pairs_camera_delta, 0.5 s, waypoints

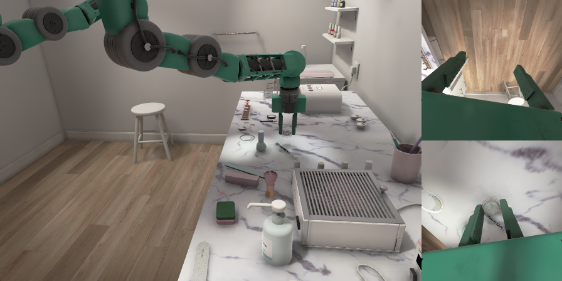R 274 -24 1103, 5 91 40, 99 2 -17, 34. L -300 -369 1279, 6 91 41, -92 -11 38, 104. Base. Camera 475, -6 -91 -41

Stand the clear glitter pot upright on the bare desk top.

R: position x=+69 y=+22 z=-19 rotation rx=+0.0 ry=+0.5 rz=+0.2 grip=-8 | L: position x=+0 y=+0 z=+0 rotation rx=+0.0 ry=+0.0 rz=+0.1 | base forward=+0 left=+0 turn_left=+0.0
